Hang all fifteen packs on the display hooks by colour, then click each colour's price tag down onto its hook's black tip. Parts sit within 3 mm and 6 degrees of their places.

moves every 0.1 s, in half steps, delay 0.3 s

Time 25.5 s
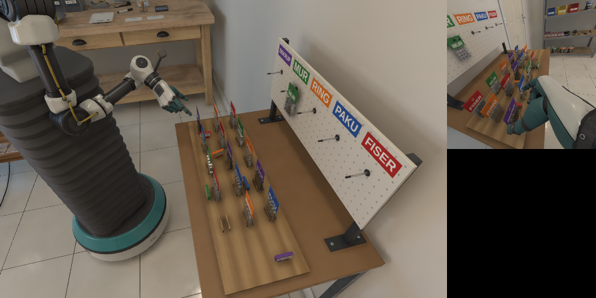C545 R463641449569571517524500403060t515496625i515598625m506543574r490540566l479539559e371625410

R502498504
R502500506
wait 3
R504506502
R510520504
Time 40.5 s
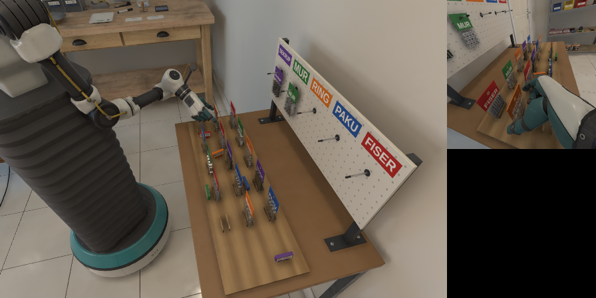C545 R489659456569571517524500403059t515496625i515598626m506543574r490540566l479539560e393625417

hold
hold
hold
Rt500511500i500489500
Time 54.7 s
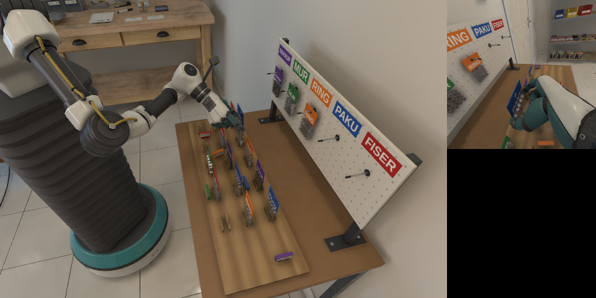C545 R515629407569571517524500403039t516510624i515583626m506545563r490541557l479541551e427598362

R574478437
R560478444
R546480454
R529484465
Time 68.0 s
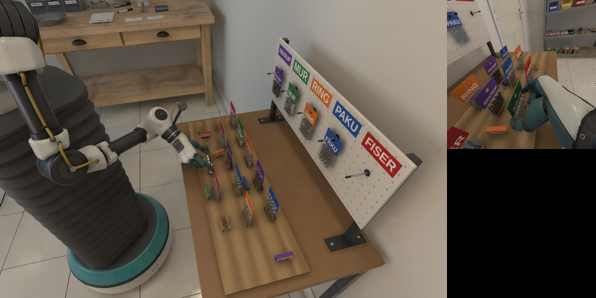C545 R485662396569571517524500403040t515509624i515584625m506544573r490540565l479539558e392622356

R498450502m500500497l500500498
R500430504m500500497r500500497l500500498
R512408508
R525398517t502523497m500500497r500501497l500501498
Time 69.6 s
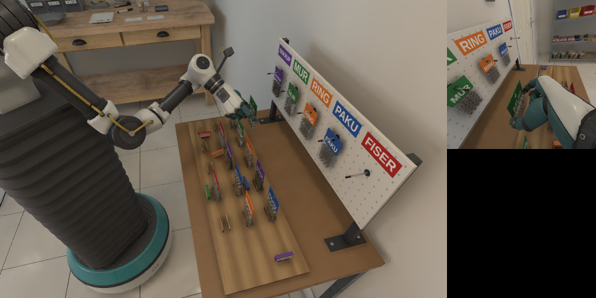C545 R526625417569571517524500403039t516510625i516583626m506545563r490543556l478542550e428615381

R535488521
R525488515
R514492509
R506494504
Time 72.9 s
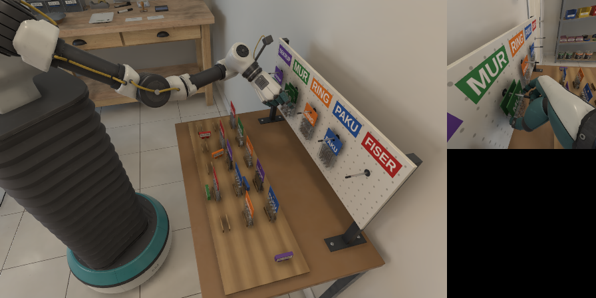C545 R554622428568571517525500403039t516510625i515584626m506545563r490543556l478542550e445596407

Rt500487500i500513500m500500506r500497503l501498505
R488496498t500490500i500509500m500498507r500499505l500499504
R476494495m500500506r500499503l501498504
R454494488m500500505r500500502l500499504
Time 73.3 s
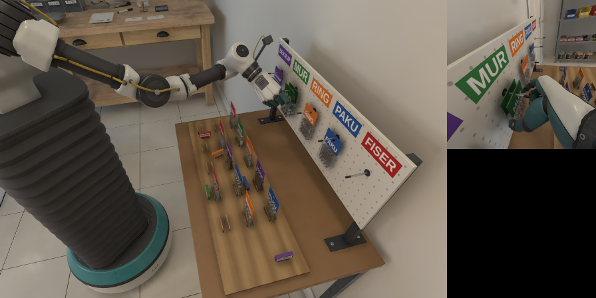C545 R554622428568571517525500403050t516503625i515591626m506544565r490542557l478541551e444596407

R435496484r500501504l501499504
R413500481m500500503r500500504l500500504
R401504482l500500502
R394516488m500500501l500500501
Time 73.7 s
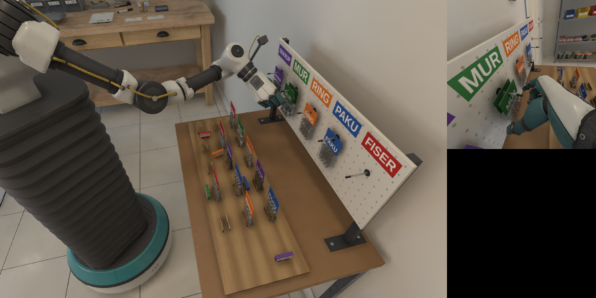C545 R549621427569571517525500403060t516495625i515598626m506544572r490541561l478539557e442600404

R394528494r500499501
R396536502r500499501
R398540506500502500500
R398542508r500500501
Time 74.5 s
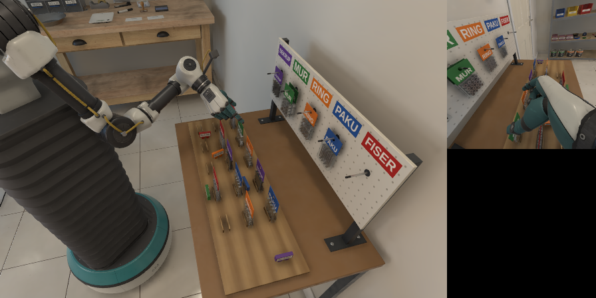C545 R509632425569571517524500403060t516495625i515598626m506544574r490540566l478539560e417620389

R446522504
R462514505
R472510503
R482504501
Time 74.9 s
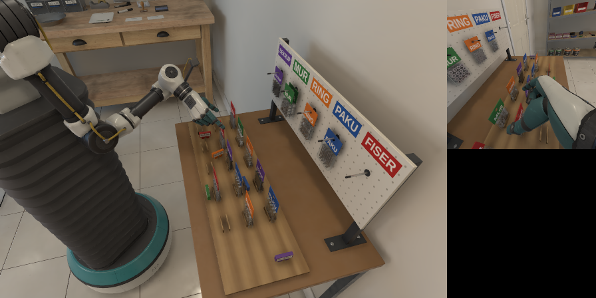C545 R494639425569570517524500403060t516495625i515598626m506544574r490540566l478539560e402625388

R490502502
hold
R498498502
hold
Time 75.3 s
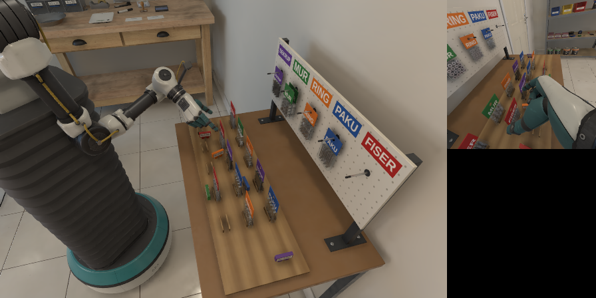C545 R489641426569571517524500403060t516495625i515598626m506544574r490540566l478539560e395626388

hold
hold
hold
R498498502
hold
R500498502
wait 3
R502508502
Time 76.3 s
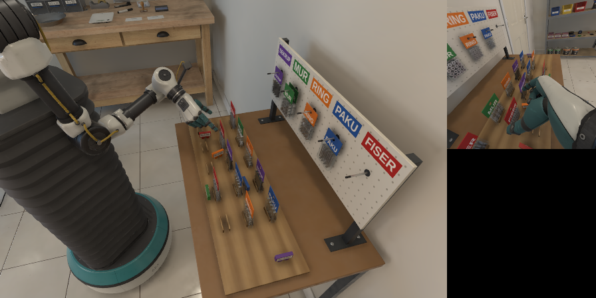C545 R489641426569571517524500403060t516495625i515598626m506544574r490540566l478539560e395626388

R506522502
R516542505498502500500
R524558507
R528564509
R524558507
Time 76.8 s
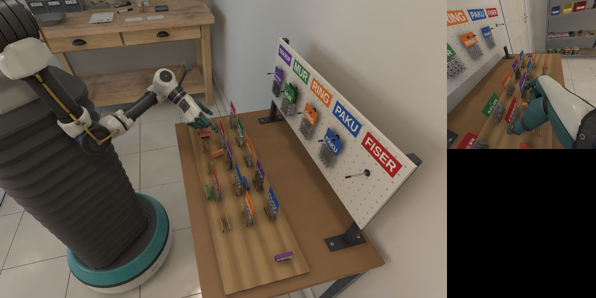C545 R489644426569571517524500403060t516495625i515598626m506544574r490540566l478539560e396626388

R516544505
R510532504
R506518504
R502508502
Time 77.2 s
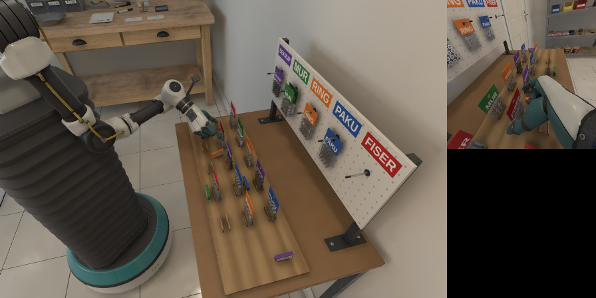C545 R495656428569571516523499403060t516495625i515598626m506544574r490540566l478539560e399625390

R500502500
hold
hold
hold
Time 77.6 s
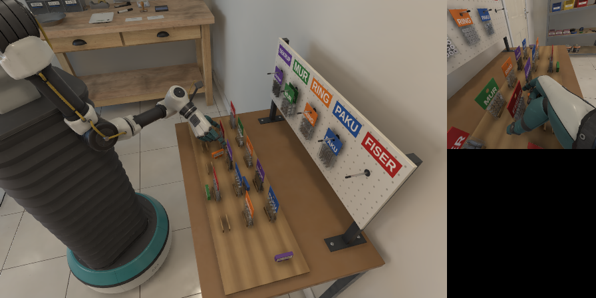C545 R497661428569571516523499403060t516495625i515598626m506544574r490540566l478539560e400625391

R498498502t500511500i500489500
hold
Rt499510500i500490500
R498498500t499509500i500491500
Rt500502500i500497500
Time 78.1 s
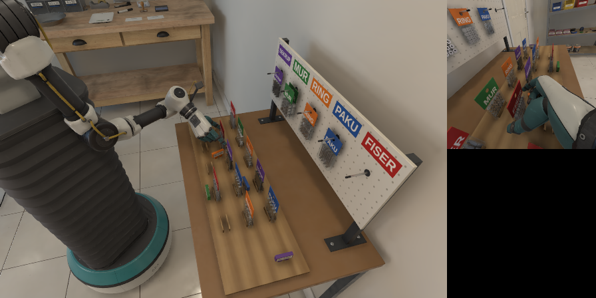C545 R497661428569571516523499403052t516501625i515592626m506544574r490540566l478539560e401625391

Rt500508500i500491500m500500498r500500498l500500498
Rt501516499i501484499m500500497r500500497l501500497
R498496500t501521498i502480498m500500497
R498486500500498500500m500500497r500500497l501501497
R498472500t501522497i502478497m500500497r500500497
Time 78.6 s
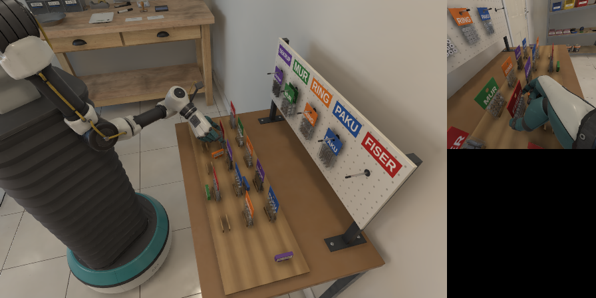C545 R497662428569571516523500403041t515508625i515584626m506544574r490540566l478539559e401625391

R500448500502498500500m500500497l501500498
R502426498m500500497r500500497l500500498
R515406485500498500500
R531400469m500500497r500500497l500500498
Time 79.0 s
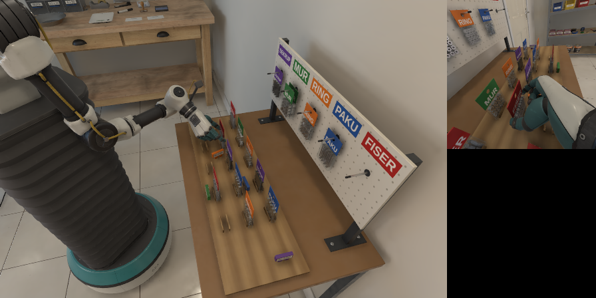C545 R497659428569571517524500403038t515510625i516583626m506544570r490540562l479540555e400625390

R552416452500496500500
R566434438500494498500m500500497r499501498l500501498
R577452427498492498500
R579460421498492500500
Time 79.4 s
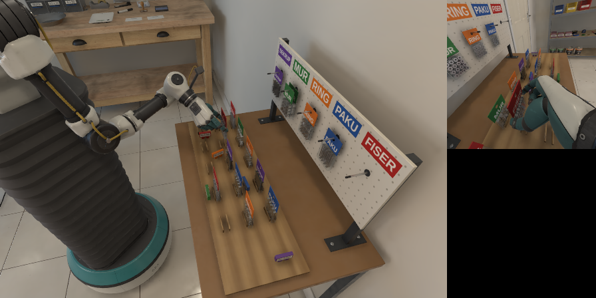C545 R500643425568571518525500403038t515510625i516583626m506544567r491540559l479540553e405624386

R579466421500492500500m500501498r500501499l500501499
R579466421500492500500
R579466423500492500500
R579464423500492500500t502521497r500502499
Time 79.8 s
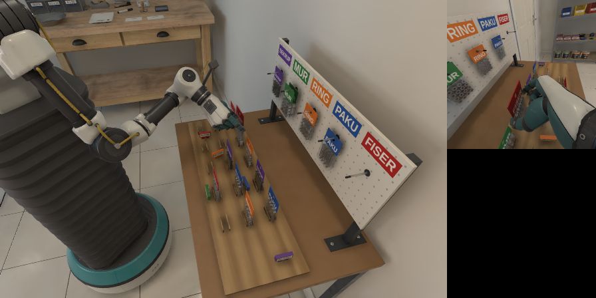C545 R515633411567571521530500405038t515510625i516583626m506544564r490541557l478541552e420618370

R577466427500494500500
R571470433500494500500
R558474444500494500500
R546478454
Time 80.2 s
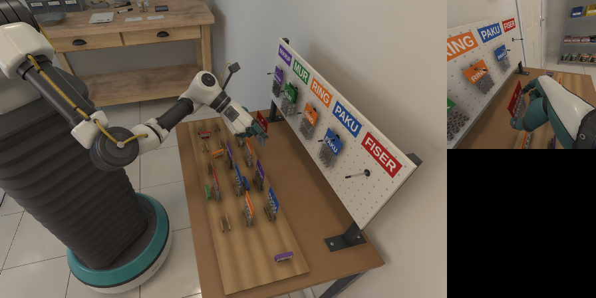C545 R531627395566571525536500407039t515510624i516583626m506545562r490542556l478542551e435601350

R531482467498496500500
R523486477
R513490486
R506494492
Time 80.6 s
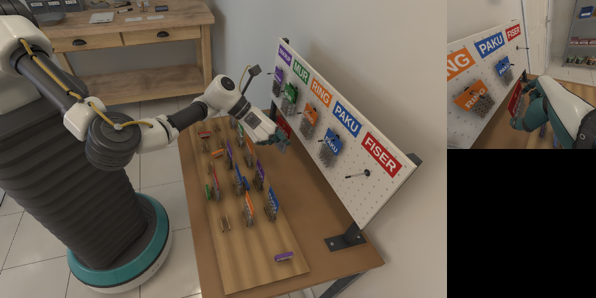C545 R544622383565571528539501408039t515510624i516583626m506545562r490543556l478542551e443584339

hold
hold
hold
B500497497
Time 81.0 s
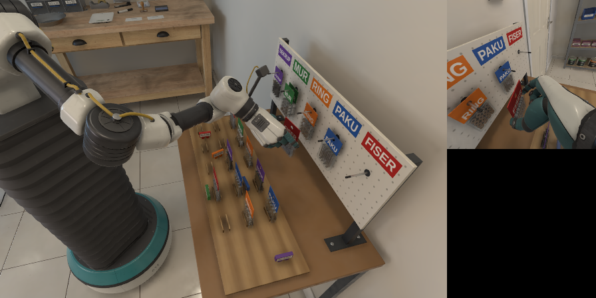C545 R547621380565571528540500408039t515510624i516583626m506545562r490543556l478542551e445579338

B499490487
B498480474
B498471463
B498467458
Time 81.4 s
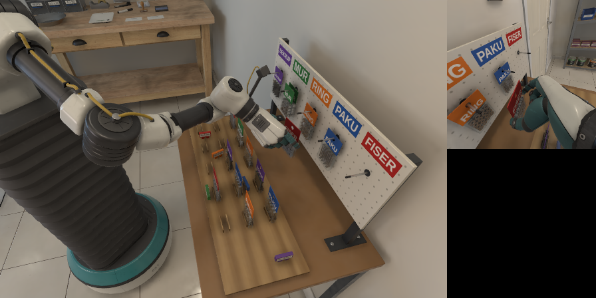C545 R548621378565571528540500408039t515510624i516583626m506545562r490543556l478542551e445579337

B497468459
B497472465
B499481476
hold
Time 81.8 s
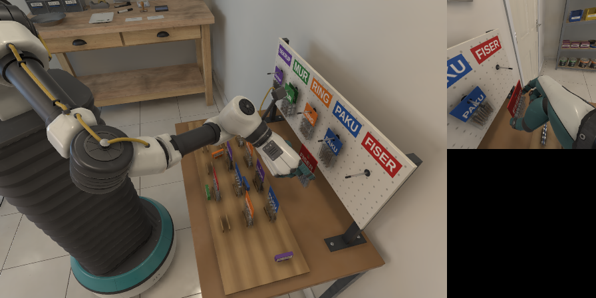C545 R553622348567571521529500404039t515510624i516583626m506545562r490543556l478542551e446579321

hold
hold
R500498500500500500500
R503502494
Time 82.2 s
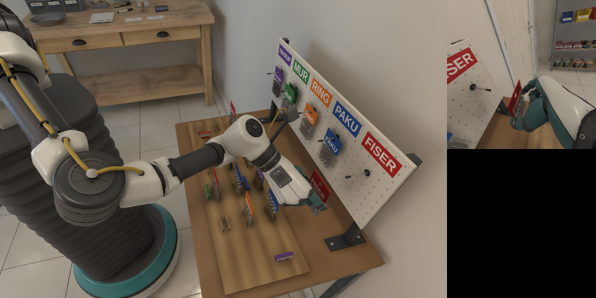C545 R554621332569571517524500403039t515510624i516583626m506545562r490543556l478542551e445578308

hold
hold
hold
hold
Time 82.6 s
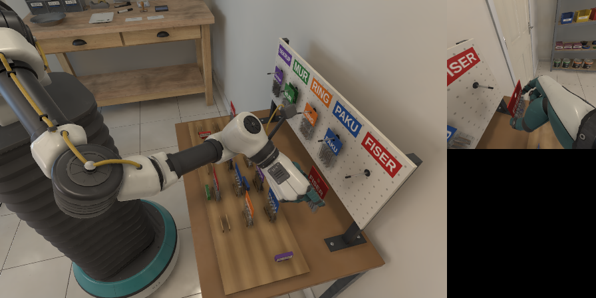C545 R554621333569571517524500403039t515510624i516583626m506545562r490543556l478542551e445578309

R506494503
R519496504
R533496506
R542496509
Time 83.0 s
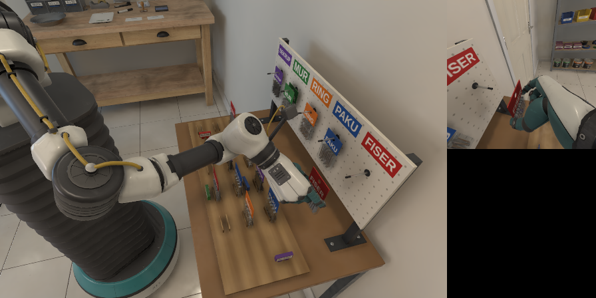C545 R554621333569571517524500403039t515510624i516583626m506545562r490543556l478542551e445578309

R538496509
R525496509
R513494506
R506496503
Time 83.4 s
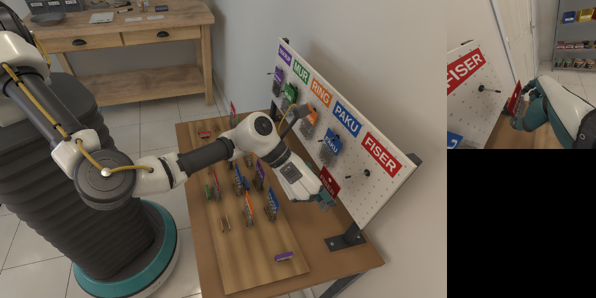C545 R561621334568571517524500403039t515510624i516583626m506545562r490543556l478542551e447587317

R502496500
hold
Rt503521498
hold
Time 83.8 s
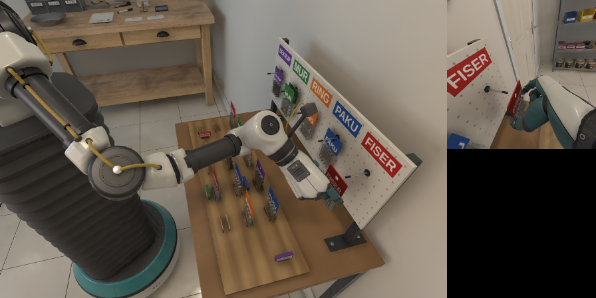C545 R564621335568571517524500403039t515510624i516583626m506545562r490543556l478542551e449591323

hold
hold
hold
R496494501
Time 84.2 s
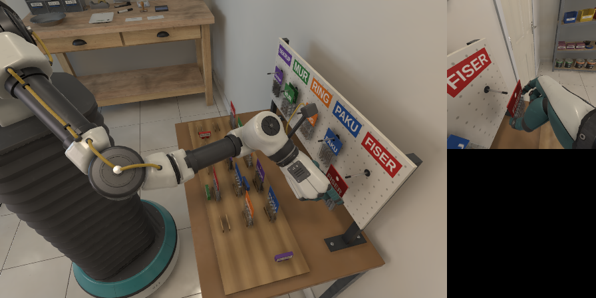C545 R564621334569571517524500403039t516510624i516583626m506545562r490543556l478542551e449591323

hold
Rt500522498
hold
hold
R506498501498502500500
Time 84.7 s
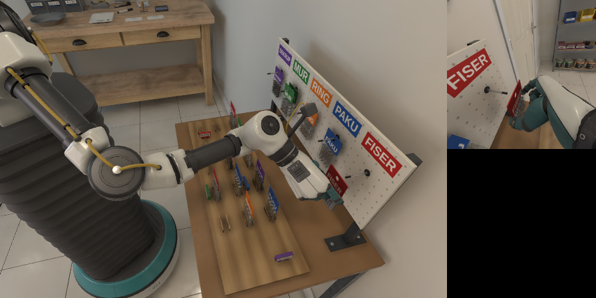C545 R564620334569571517524500403039t517510625i516583626m506545562r490543556l478542551e449591323

R517498504496502501500
R523498507
R525498509498500500500
R525496509
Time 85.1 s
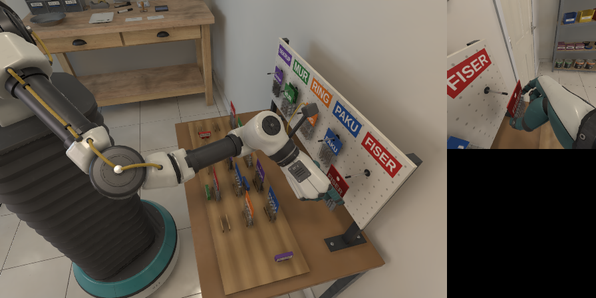C545 R565621334569571516524499403039t516510625i516583626m506545562r490543556l478542551e449591324

R529496508
R536496511
R540496513
R536496511
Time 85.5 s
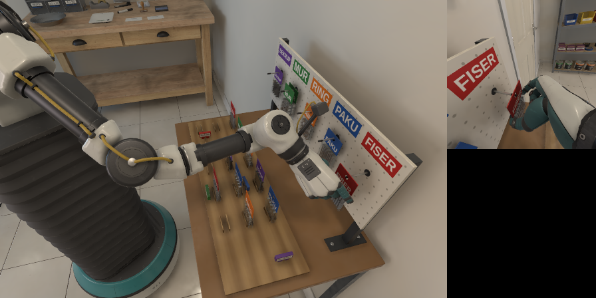C545 R571621336568572515524498403039t516510625i516583626m506545562r490543556l478542551e452594333

R527496508
R513498506
R504498503
R498498500
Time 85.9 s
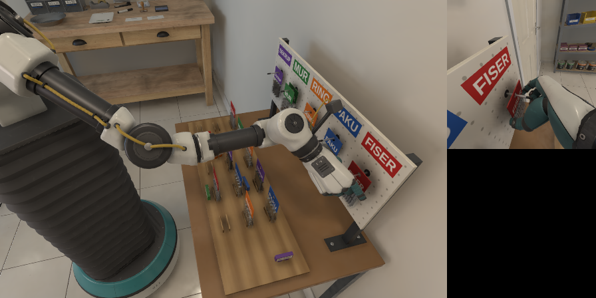C545 R579621338568572515524498403039t516510625i516583626m506545562r490543556l478542551e458592345

hold
hold
hold
R498496500t501516498i501484498
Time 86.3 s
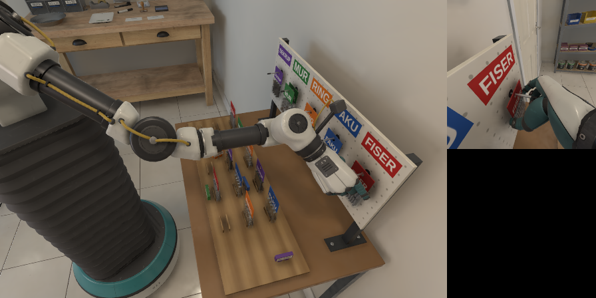C545 R580622338568571515524498403039t516510625i516583626m506545562r490543556l478542551e461591349

R498498500t500506500i500494500
Rt500499500i500501500
Rt500497500i500503500
Rt500495500i500505500
R494496501t500487500i500514500m500499505r500498504l500499504
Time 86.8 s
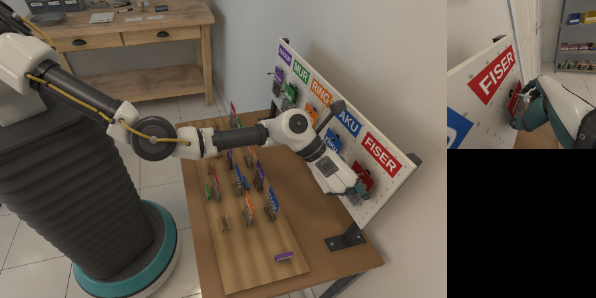C545 R581622338569571515524498403040t516509625i515583626m506545562r490543556l478542551e461591349

R486494498i500512500m500499506l500499503
R471492492t500493499m500500506r500498507l501498506
R446492485i500501499m500500506l500499503
R423494480t499501500m500500506r500500504l500500503
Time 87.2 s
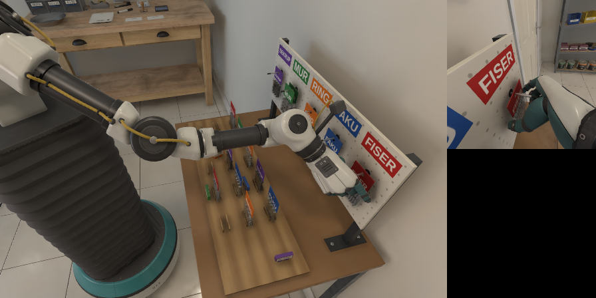C545 R580622338568571515524498403054t516500625i515594626m506544565r490542558l478541552e461591349

R409496482r500500502l500500502
R407498486r500500502
R407502496m500500501r500500502
R397512516l501500501
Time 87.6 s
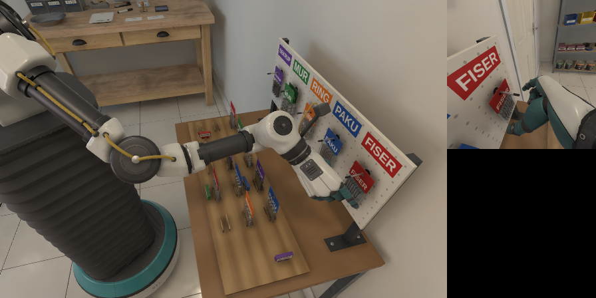C545 R569622335569571515523498403059t515496624i515597625m506544572r490541563l478540557e453594335

R391518533
R387524545l500500501
R390526549
R394528551
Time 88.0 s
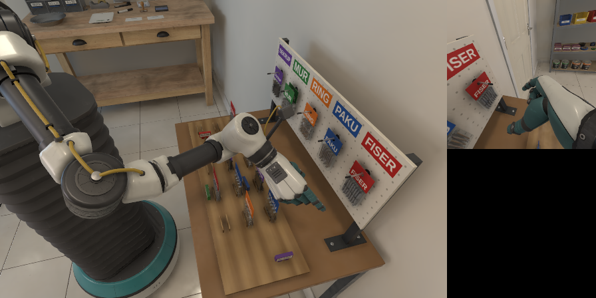C545 R550623336569571515523498403059t515496625i515598625m506544574r490541565l479539559e444585312

R394528551
R394528553502500500500
R394528553
R394528555
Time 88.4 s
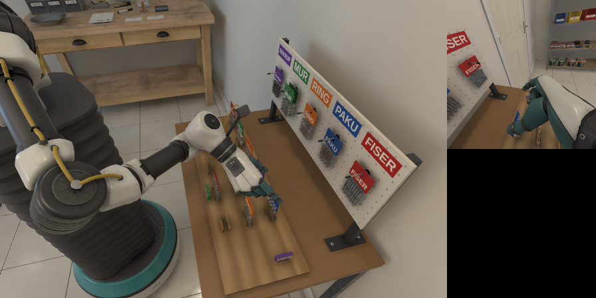C545 R528629345569571515524498403059t515496625i515598625m506544574r490541566l478539559e437583305

R396526552
R400526550
R409524547502498500500
R424520538
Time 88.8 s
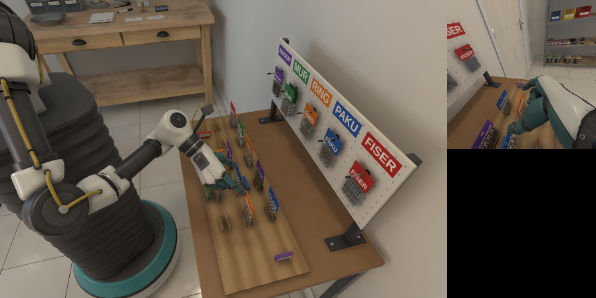C545 R507635355569571516523499403059t515496625i515598625m506544574r490541566l478539559e418603311

R440516530
R457512522
R472506516
R485502510
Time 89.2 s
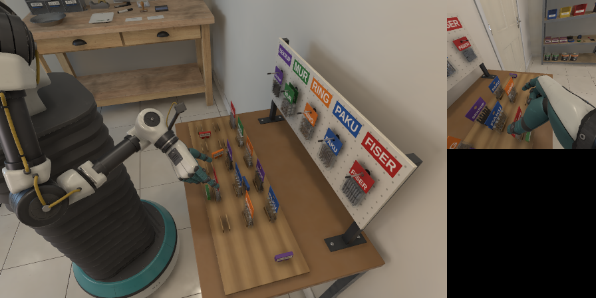C545 R490639363569571517524500403059t515496625i515598625m506544574r490541566l478539559e396617325

R491502507
hold
hold
hold
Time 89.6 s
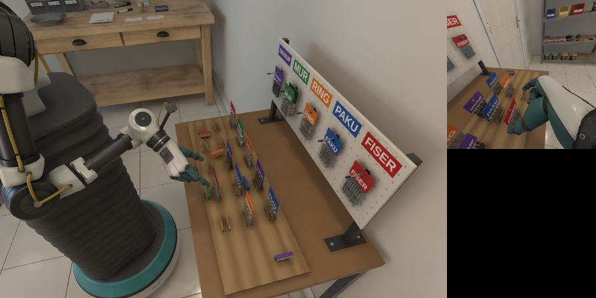C545 R484641365569571517524500403059t515496625i515598625m506544574r490541566l478539559e386619331

hold
hold
R503498504
R503498506
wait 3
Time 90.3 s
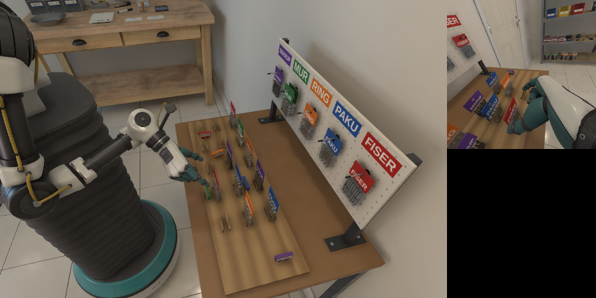C545 R484641366569571517524500403059t515496625i515598625m506544574r490541566l478539559e385620331

R504508503
R509522505
R519544508
R525558509
R528564510
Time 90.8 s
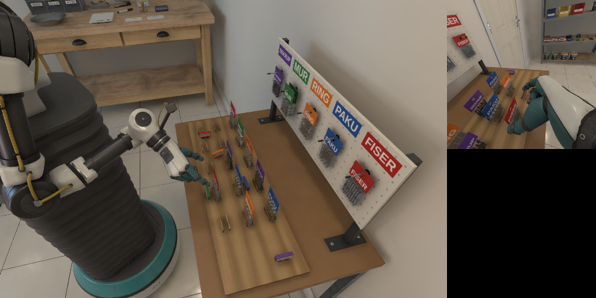C545 R484642366569571517524500403059t515496625i515598625m506544574r490541566l478539559e386620332

R523558509
R517548508
R513532506
R507518505
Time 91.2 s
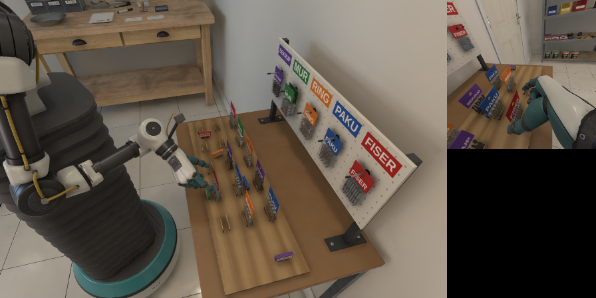C545 R489653367569571517524500403059t515496625i515598625m506544574r490541566l478539559e388621334

R504510503
hold
R500498502
hold
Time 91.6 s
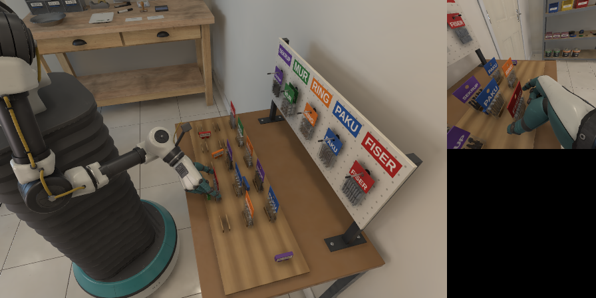C545 R492661368569571517524500403059t515496625i515598625m506544574r490541566l478539559e390622337

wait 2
R500498502t500511500i499487501
R500500500
Rt500510500i500488500
Rt500509499i500492499
